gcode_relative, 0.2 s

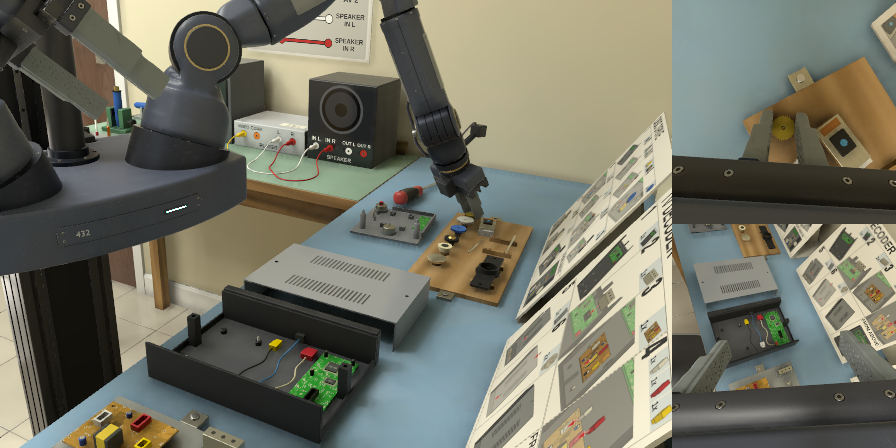R 415 -130 363, 24 70 -67, 95 -3 30, 110. L 327 668 31, 15 52 -84, 96 -27 0, 22. Base. Camera 883 -364 454, -62 68 -38, 73 69 4

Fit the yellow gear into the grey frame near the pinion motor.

T2 G91 G1 X-0.4 Y-0.2 Z11.3 A0.0 B0.0 C0.0 S0.0
